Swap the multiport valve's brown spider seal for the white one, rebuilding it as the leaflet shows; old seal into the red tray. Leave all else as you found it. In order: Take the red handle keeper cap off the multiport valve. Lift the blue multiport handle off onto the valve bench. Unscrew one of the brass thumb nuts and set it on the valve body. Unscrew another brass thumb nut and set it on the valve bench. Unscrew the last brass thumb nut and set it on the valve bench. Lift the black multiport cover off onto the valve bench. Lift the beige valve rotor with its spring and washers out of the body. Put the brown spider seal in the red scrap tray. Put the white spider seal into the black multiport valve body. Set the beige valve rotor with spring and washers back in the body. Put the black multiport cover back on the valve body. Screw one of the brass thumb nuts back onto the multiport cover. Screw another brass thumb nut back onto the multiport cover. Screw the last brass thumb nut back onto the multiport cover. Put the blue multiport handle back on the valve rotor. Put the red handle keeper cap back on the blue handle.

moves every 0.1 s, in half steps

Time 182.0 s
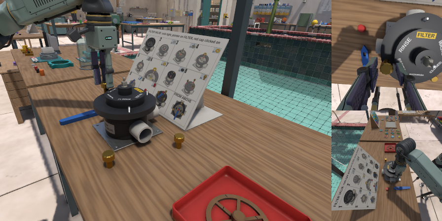C526 R456545390500600500569500427037e372517396

R504450495500478500500
R510440485500456500500e509442474
R519444467500438500500e513428464
R534462448500430500500e532450477
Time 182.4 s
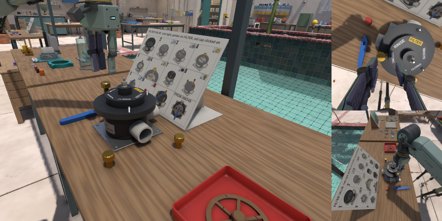C526 R459533385500600500590500456037e374506391

R550486435500422500500e554478497
R564508428500414500500e572496510
R572524430500410500500e580504513
R577536437500406500500e590514514
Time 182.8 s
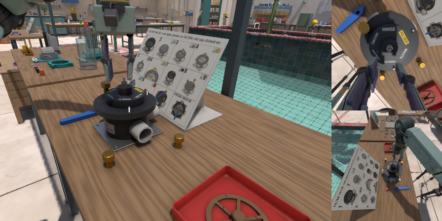C526 R473536369499600500598501518037e389503392

R581544448500406500500e591520512
R585550458501406498500e592524508
R588554468501408498500e589528505
R586558477500408497500e584532501
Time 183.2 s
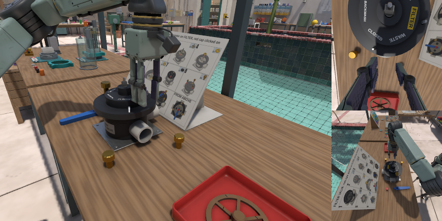C526 R492547361499600500564501577037e409508393

R581558486500414497500e566520495
R572554494501422498500e560520492
R558548498501432498500e551528498
R548546501500444497500e538524497
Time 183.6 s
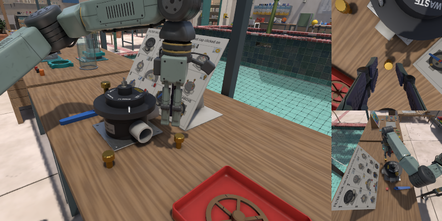C526 R506558359499600500513500599037e423513392

R534540502500456497500
R520532504501466498500
R509522502500478500500
R504510501500490500500
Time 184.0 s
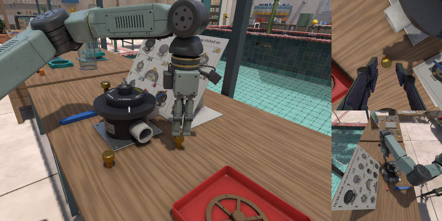C526 R510564359499600500491500600037e427515391

hold
hold
hold
R500518500
R498534499
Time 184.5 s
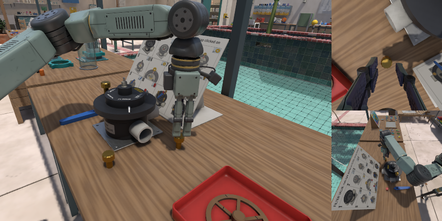C526 R511566359500600500491500600037e427515392

R500536500
R500528500500502497483
R500516500
R500506500500498500500
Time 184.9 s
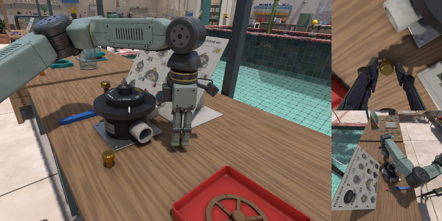C526 R510572359500600500492500600033e427518393

hold
hold
hold
R500498500500500500493
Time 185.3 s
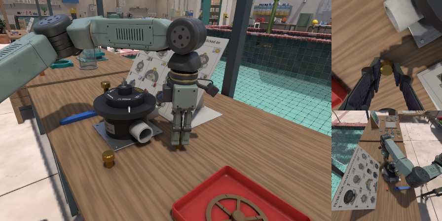C526 R510572359500600500490500600025e427518393

R500498500500500500504
hold
R500500500
hold
R500490500500494500500
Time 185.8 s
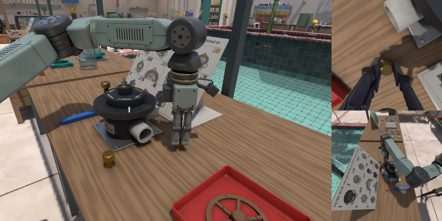C526 R510572359500600500490500599025e427518393

R499470502500484500500
R496450505500460500500e497490497
R490438512500432500500e491486498
R484436523500414500500e481480498
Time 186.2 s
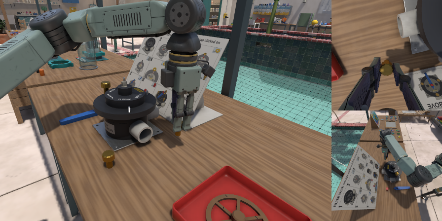C526 R509561361501600500453500588025e426515392

R478440531500408500500e477482500
R473446537499406502500e468474498
R469450542500404503500e467480502
R467454543502406501500e466486503
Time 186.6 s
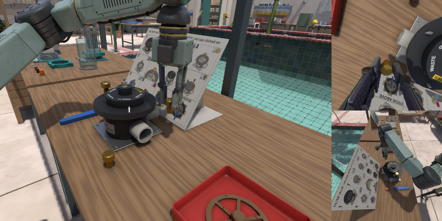C526 R503549370500600500407500536025e419510392

R467458548502406501500e460478498
R464464548500408500500e463488504
R462466549500406500500e462488503
R463472552500408500500e460484498
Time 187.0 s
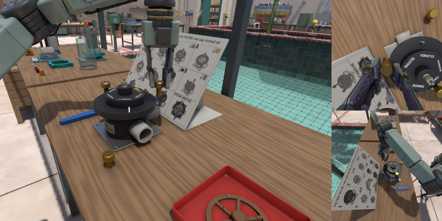C526 R495541381501600500406500466025e410507393

R461476554500408503500e462494503
R465486546499418502500e466496503
R467498543500426500500e464490499
R476510529502446501500e471492497
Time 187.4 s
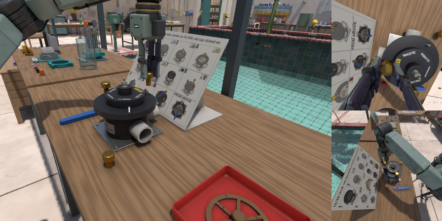C526 R487539390500600500441500419025e402505393

R490520512502470501500
R499520504500488500500
R502510501500496500500
R500502500
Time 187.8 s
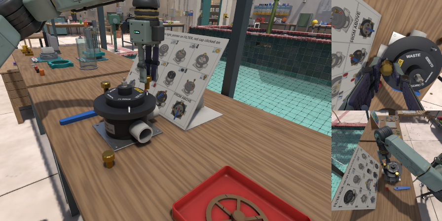C526 R487542391500600500449500414025e400505393

hold
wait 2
R500502500
R500506500
R500508500
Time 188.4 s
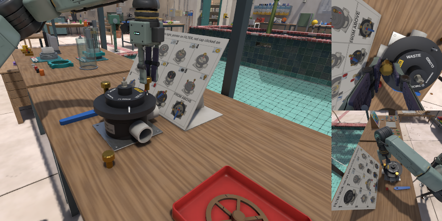C526 R487543391500600500449500414025e400506393

R500510500
R500510500
R500510500
R500510500
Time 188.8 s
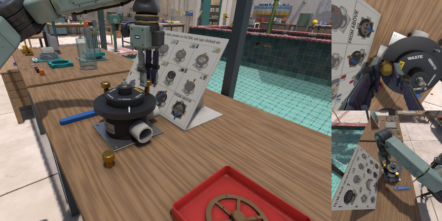C526 R487545391500600500449500414025e399506394

R500508500
R500504500
hold
hold
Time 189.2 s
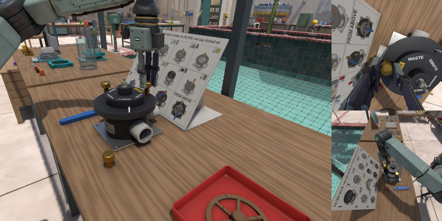C526 R487546391500600500449500414025e399507394

R500500500500546500500
R500500500500594500500
R500500500500608500500
R502500501498610499500
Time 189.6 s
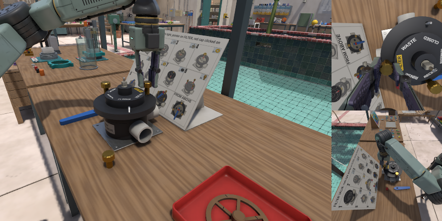C526 R487546391500600500407500463025e401512397

R502500501498612499500e516542518
R502500501500610500500e510524510
R502500501500610500500e503506503
R502500501498612499500e502504501
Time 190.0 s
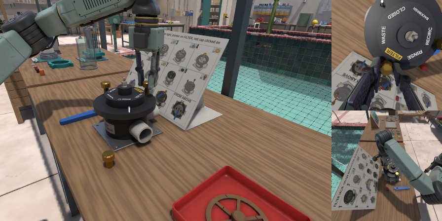C526 R486546391500600500411500545025e403517399

R502500501498610499500e500500500
R502500501501610498500e500500500
R502500501501612498500e498496499
R503500500498614499500
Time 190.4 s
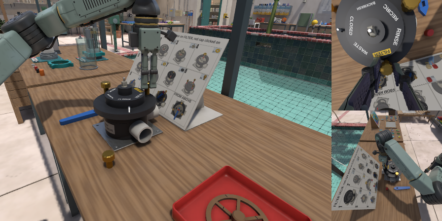C526 R486546391500600500473500596025e402517399

R503500500498610499500e500498500
R503500500498612499500
R503500500500610500500e497494497
R503500500500612500500e497496497
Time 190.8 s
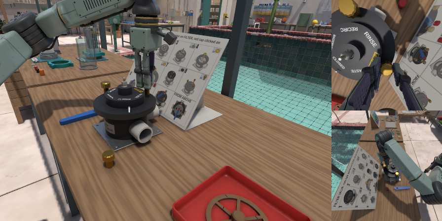C526 R487546392500600500554500584025e403517399

R501500498498612499500e498498499
R501500498498610499500e500500500
R501500498500610500500e498496499
R500500500500610500500e500500500
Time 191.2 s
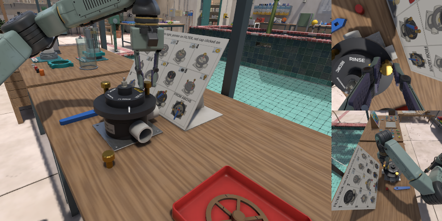C526 R487546391500600500599500517025e402517399

R500500500500612500500e503506503
R500500500500612500500e500500500
R500500500500610500500e500500500
R500500500500612500500e501496498
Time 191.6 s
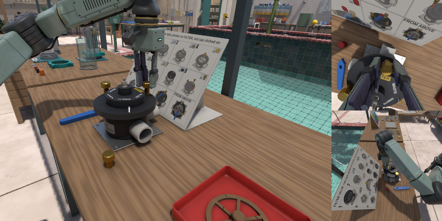C526 R487546391500600500578500438025e403518399

R500500500499610502500
R500500500500604500500e508518506
R500500500500564500500
R500500500500522500500
